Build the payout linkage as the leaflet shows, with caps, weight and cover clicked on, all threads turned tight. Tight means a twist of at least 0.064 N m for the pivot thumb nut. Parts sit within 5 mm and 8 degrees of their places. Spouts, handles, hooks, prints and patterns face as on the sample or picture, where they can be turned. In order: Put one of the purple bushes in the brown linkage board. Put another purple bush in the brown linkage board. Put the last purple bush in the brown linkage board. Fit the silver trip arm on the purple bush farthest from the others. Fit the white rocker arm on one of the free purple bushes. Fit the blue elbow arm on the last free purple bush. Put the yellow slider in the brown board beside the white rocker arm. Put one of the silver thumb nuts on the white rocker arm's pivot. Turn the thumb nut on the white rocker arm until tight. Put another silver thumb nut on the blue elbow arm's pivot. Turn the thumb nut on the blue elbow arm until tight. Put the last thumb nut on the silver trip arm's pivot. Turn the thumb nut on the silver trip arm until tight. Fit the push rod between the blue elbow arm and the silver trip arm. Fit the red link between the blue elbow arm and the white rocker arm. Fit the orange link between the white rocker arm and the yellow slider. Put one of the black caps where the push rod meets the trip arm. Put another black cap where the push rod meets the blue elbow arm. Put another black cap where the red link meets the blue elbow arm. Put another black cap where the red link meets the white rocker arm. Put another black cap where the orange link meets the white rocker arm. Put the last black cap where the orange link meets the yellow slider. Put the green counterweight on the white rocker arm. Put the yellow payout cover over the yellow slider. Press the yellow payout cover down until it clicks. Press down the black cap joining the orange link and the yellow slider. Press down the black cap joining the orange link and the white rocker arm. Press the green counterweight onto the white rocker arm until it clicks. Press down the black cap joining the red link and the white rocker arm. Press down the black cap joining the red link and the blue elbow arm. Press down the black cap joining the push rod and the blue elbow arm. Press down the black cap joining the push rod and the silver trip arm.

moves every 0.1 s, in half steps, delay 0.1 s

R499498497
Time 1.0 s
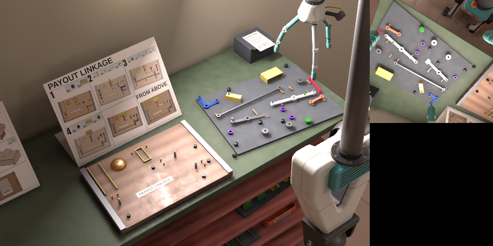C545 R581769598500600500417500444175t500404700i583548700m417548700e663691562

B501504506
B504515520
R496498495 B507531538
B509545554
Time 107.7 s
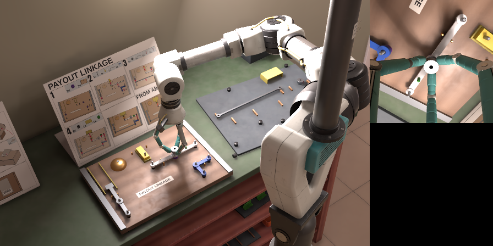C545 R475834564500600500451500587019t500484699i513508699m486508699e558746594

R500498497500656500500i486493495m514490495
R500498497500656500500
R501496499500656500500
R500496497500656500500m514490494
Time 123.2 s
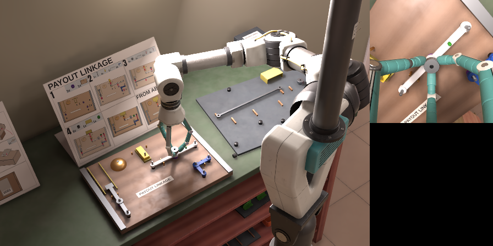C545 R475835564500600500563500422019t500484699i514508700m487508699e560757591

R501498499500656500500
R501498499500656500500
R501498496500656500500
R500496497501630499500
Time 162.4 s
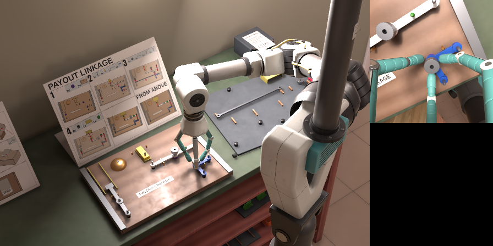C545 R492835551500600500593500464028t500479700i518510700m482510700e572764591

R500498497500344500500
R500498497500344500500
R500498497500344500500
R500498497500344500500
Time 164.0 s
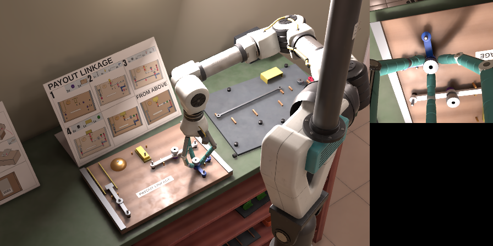C545 R492835552500600500400500504023t500483700i515509700m484509700e567747596

Rt500505498i495497498m504498498
Rt500509497i491494496m509495496
Rt500513496i486492494m514492495
Rt500513496i486492494m514492495
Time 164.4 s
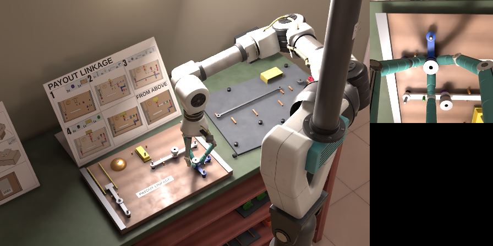C545 R492835552500600500400500494019t500484700i514508700m486508699e567746596

R500498497500508500500
R500498497500550500500m513491495
R500498497501598499500
R500498497501634499500
R500498497501650499500
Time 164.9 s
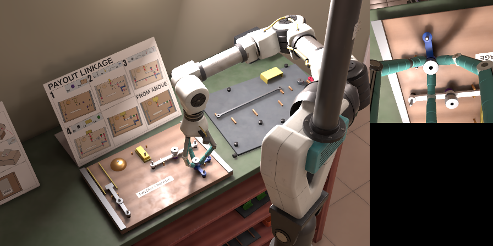C545 R492835551500600500401500516019t500484700i513508699m486508699e567747596

R500498497500654500500
R501498499500656500500
R501498499500656500500
R501498499500656500500
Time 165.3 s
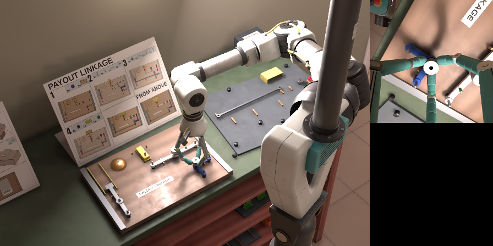C545 R492835551501600500438501579019t500485700i513508699m486508699e568751595

R501498499501656499500
R501498496501656499500
R501498496501656499500
R501498496501656501500
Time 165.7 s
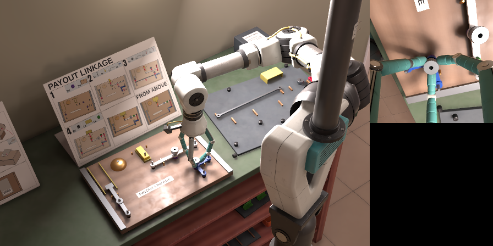C545 R492835552501600499532501595019t500485700i514508699m486508699e570756594

R501498496501656501500e514522494
R501498496501656501500
R501498496500656500500t500511496i485493494m513490494
R501498496500656500500
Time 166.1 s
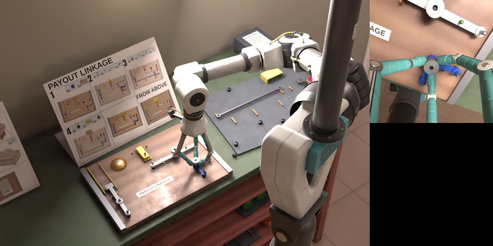C545 R492835552500600499594500535019t500485700i514508699m486509699e571760592

R501498496500656500500
R500498494500656500500
R500498494500656500500
R498498496500656500500
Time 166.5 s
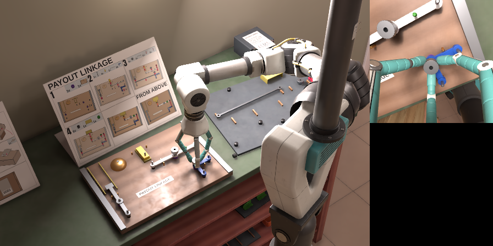C545 R493835552499600499586500450019t500485699i514508699m486508699e573765590

R498496496500656500500
R498498496500656500500
R498498496500656500500
R498498496500648500500
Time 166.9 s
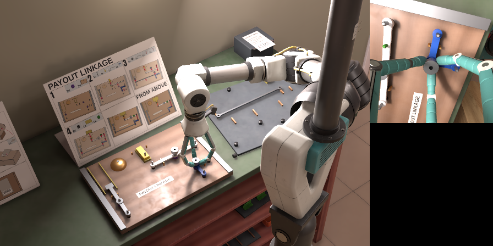C545 R493835552499600500516500401019t500485699i514508699m486508699e574771587

R498496496500606500500
R497496497500558500500
hold
hold
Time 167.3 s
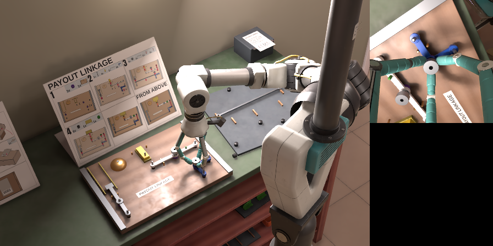C545 R493835552499600500451500413019t500484699i513508699m486508699e574777584

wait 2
Rt500506498i493496498m506495498
Rt500501500i500500501m500500501
Rt500499500i501501500m499501500
R500498497t500499500m499501500
Rt500498499i501501499m498501499
Ri501501500
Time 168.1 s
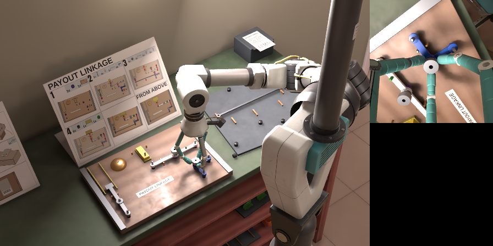C545 R492835552499600500449500414022t500482700i515509700m485509699e574777584

Rt500498500
Ri501501500
R500498497501474499500i501501500m499500501
R500498497500428500500m499501501
R499498499500382500500i501500500
R501498499500356500500
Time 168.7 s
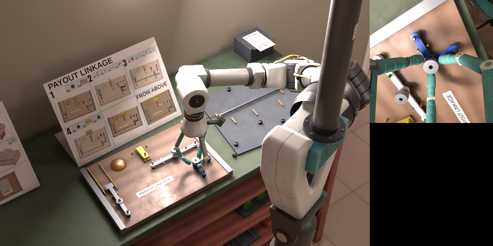C545 R492835551499600500461500408028t500480699i517510699m482510699e574776584

R501498499500346500500
R500498497500346500500
R500498497500344500500
R500498497500344500500
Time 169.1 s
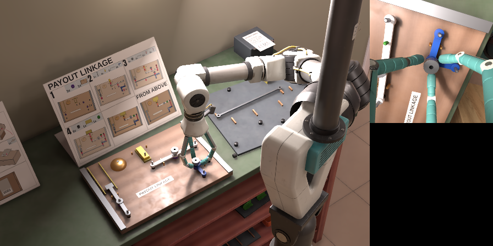C545 R492835552499600500542500409028t500480699i518510699m482511700e573769588

R500498497500344500500
R501498499500344500500
R500498497500344500500
R500496497500344500500
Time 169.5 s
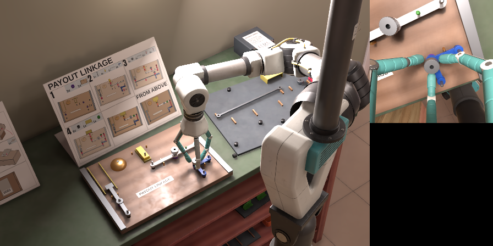C545 R492835552500600500597500475028t500480699i518510699m482511700e572764591

R500496497500344500500
R500498497500344500500
R500498497499344501500
R500498497500344500500
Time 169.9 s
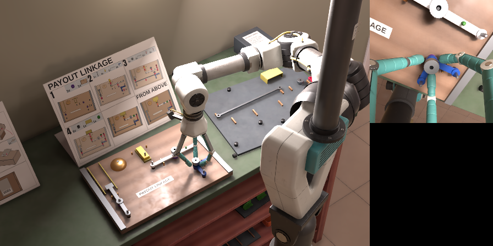C545 R492835552500600500581500559028t500480699i518510699m482511700e570759593

R501498496500344500500
R501496496500344500500
R501498496499344499500
R500498497500344500500
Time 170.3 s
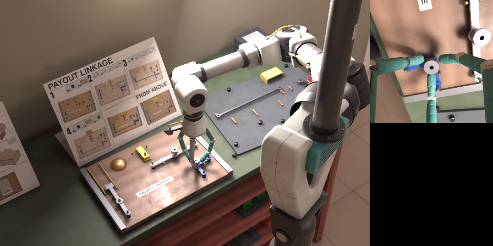C545 R492835552501600500506500600028t500480699i518510699m482511700e569754594

R500498497500344500500
R500498497500344500500
R500498497500344500500
R500498497500344500500
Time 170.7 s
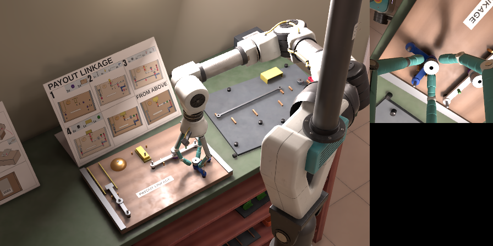C545 R492835552500600500426500568028t500480699i518510699m482511700e568750596

R500496497500372500500t500505500i496498500m504497500
R500498497500418500500
Rt500505500i496498500m504497500
R500498497t500499500i496498500m501500500
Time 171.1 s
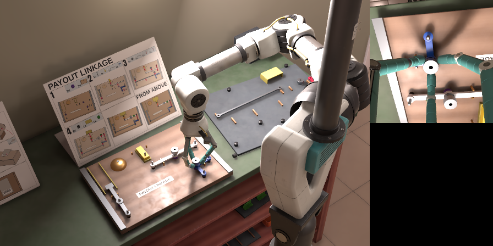C545 R492835552500600501400500499022t500483700i515509699m484509700e567746596

Rt500503499i497498499m505498498
Rt500510496i489493495m513493495
Rt500514496i486492494m516491494
Rt500512496
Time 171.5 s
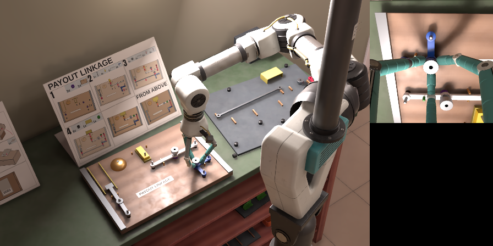C545 R492835552500600500400500494019t500484699i513508699m486508699e567746596

R500498497500526500500i487492495
R500498497500572500500i487491495m514490495
R500498497500616500500
R500498497501642499500
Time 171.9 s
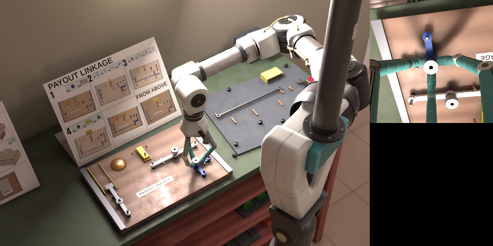C545 R492835552500600500401500515019t500484699i513508699m486508699e567747596

R500498497501650499500t500512496i486491494m515490494
R500498497500652500500t500514496i484489494m517488493e510518495
R500498497500652500500t500516495i482488493m519487492
R500498497500654500500i481487492m520486491
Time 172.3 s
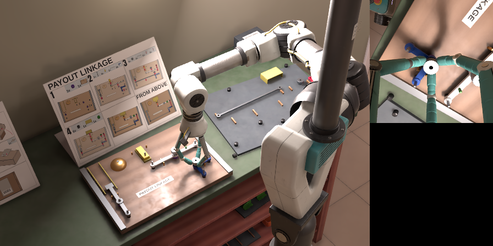C545 R492835552501600500446500584018t500484699i513508699m486508699e568751595

R501498496500654500500
R501498496500654500500
R501498496500652500500
R501498496500652500500
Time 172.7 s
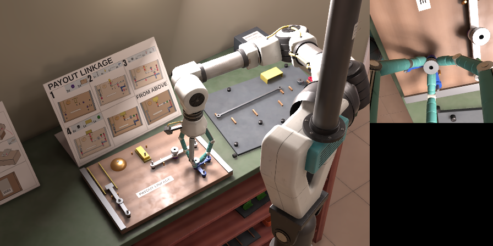C545 R492835552501600499529501596018t500485699i512508699m486508699e569754594

R501498496501652499500
R500498494501654499500
R500498494501654499500
R500498494501652501500
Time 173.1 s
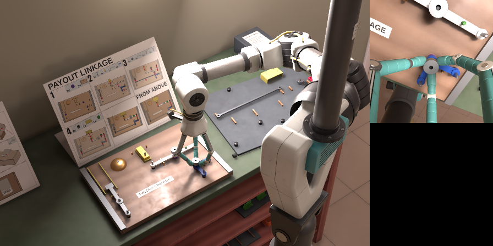C545 R492835552500600499587500550018t500485699i513508699m486508699e571759593

R498498496501636501500
R498498496500608500500m519485491
R498498496500582500500
R498498496500566500500
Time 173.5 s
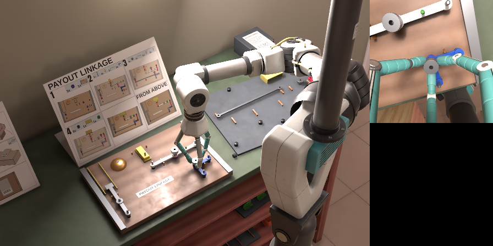C545 R493835552500600499595500468018t500484699i513508699m487508699e572764591

R498498496500560500500
R498498496500558500500
R498498496500558500500
R498496496500558500500i481487491m518485492
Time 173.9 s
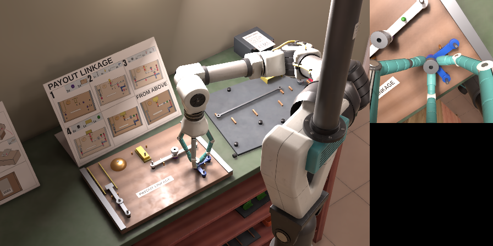C545 R493835552500600499578500437018t500484699i513508699m487508699e573766590

R500498497500558500500
R500498497500558500500
R499498499500558500500t500514495i484490493m514487493
R500498497501558499500t500511496i487492494m511488495
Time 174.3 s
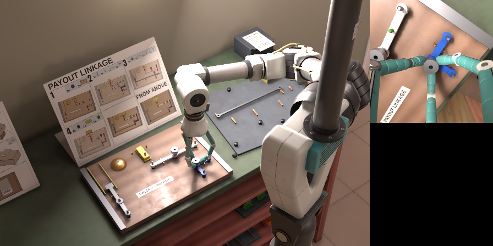C545 R493835551499600499557500418018t500484699i513507699m487508699e573768589

R500498497501558499500
R500498497501558499500i485492494
R500498497500558500500t500512496i483492494m513493495
R503496497501558501500t500514496i479492493m514492495
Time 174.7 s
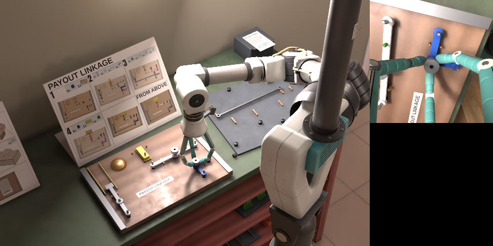C545 R492835552500600500527500404018t500484699i516505699m486504699e573771587

R503498497500552500500t500516495i476493491m515490494
R500498497500492500500i473493490m515488493
Ri475495491m517485492
Ri475496492
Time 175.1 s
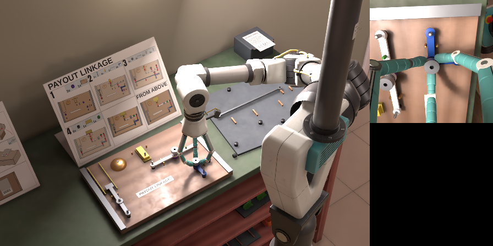C545 R492835552499600500506500400018t500485699i515504699m487507699e574773586

hold
hold
R497498494500508500500
R497498494500516500500
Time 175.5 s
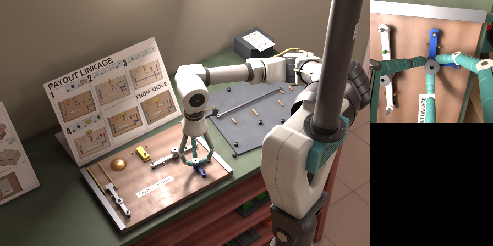C545 R492835552499600500513500401018t500485699i515505699m486506699e574772587

R497498494500516500500i475495491
R498498496500510500500
Ri475497491
hold
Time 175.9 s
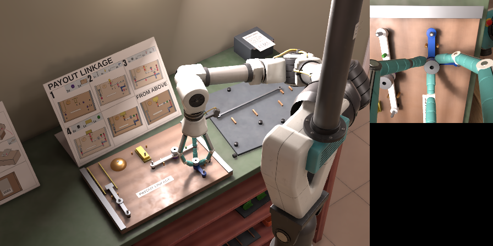C545 R492835552500600500505500400018t500485699i515504699m486507699e574772586

Ri474498491
hold
Rt500508498i487498496m509492496
Rt500499500i500499500m501500500
Ri501501500m499500500
Rt500499500i501502500m498500500
R498498496t500499500i500502500m498501500
Rt500498500i501502500m498502500
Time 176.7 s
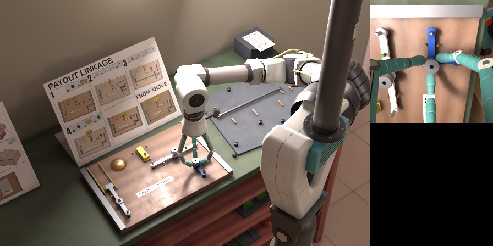C545 R492835552500600500505500400023t500482699i518506699m485508700e573772586

Ri501502500m498501500
Rt500499500
Rm499500500
Rm499501500
R501486499i500501500
R501462499t500499500i500502500m499501500
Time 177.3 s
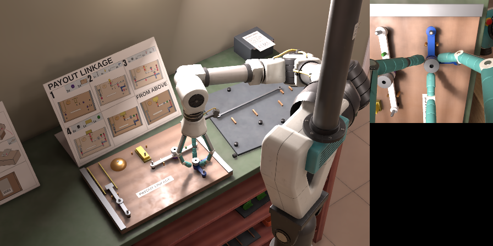C545 R492835551500600500505500400027t500480699i519508699m482509700e573772586

R513440512501494501500i500502500
R535430536501482501500t500499500i500502500
R567440566500470500500t500497500i502502500m498502500
R595460595500460500500i502502500
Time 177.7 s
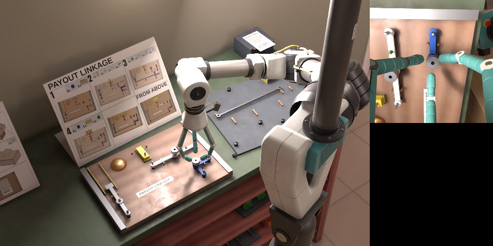C545 R494828553499600500508500400029t500479699i519510699m481510700e575769588

R611480613500452500500
R619492621501446499500
R621496622501440499500
R621496623501436499500
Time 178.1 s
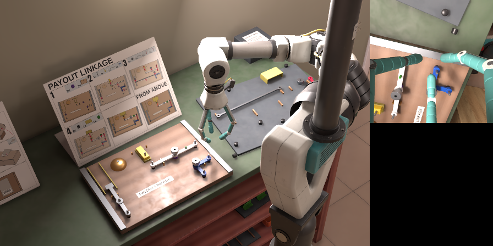C545 R510823571499600500533500406034t500477699i520512699m479512700e596758594

R621498623500430500500
R619496624500426500500
R621496623500424500500
R621496625503422500500
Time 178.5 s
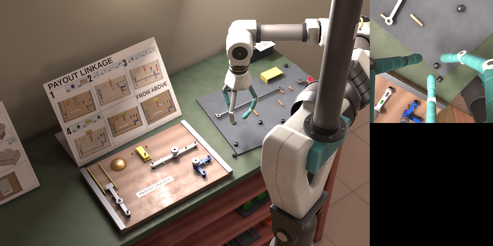C545 R530823592499600499566500425034t500477699i521512699m479512700e619745592

R622498624503420500500
R622496624503420500500
R621498623500420500500
R619496624500422500500
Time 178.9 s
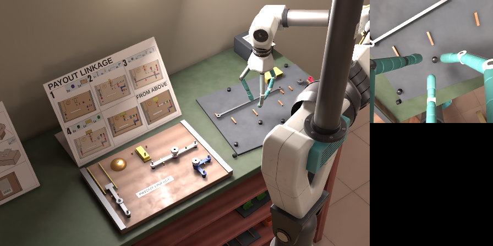C545 R548823610499600499589500455034t500477699i521512699m479512700e634733587

R619498624501422501500
R621498625503426500500
R619506621503428500500
R614514616503432500500
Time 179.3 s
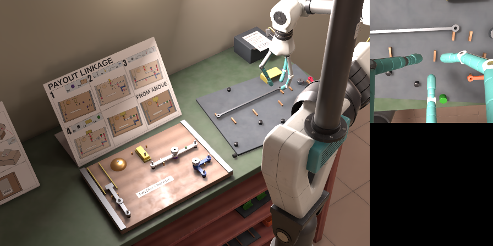C545 R570823633499600499600501503034t500477699i521512699m479512700e640726584

R600528600503438500500
R583542581501444499500
R558550555501450499500
R533550532501456499500
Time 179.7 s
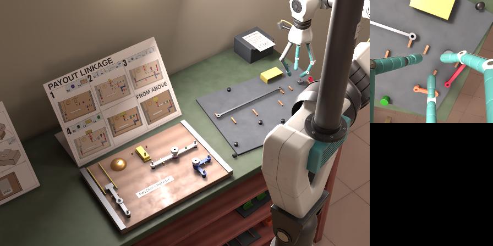C545 R587828652499600499593501538034t500477699i521512699m479512700e640727584

R517538514503468500500
R506520503503480500500
R501506499
hold
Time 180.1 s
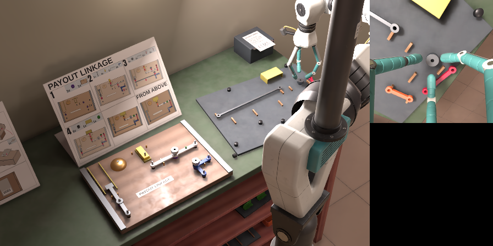C545 R592835656500600499583500556034t500477699i521512699m479512700e638731585

hold
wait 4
R498494496
hold
hold
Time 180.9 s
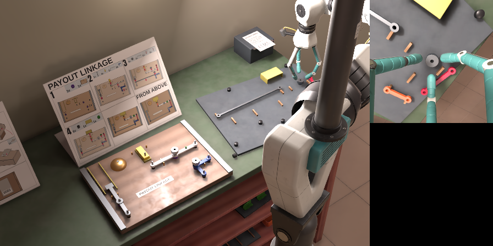C545 R592835656500600500582500557034t500477699i521512699m479512700e638731585

hold
hold
R501508499500502500500
R504520498
R504530498
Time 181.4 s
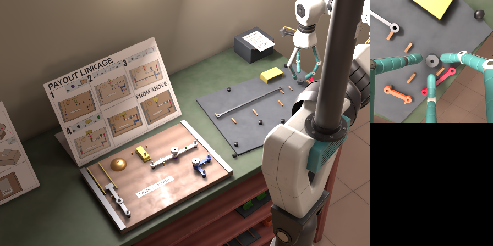C545 R592835656500600500582500557034t500477699i521512699m479512700e638731585

R503532497
R500526497
R498518496
R500508497
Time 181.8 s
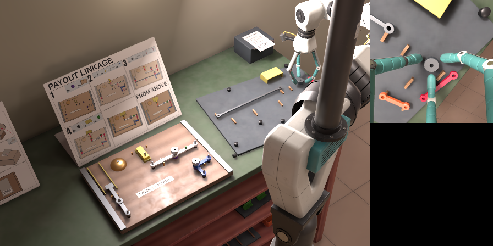C545 R592841656500600500583500556034t500477699i521512699m479512700e637733586

hold
hold
Rt500502500i498499500m503498500
Rt500504500i496498500m505497500
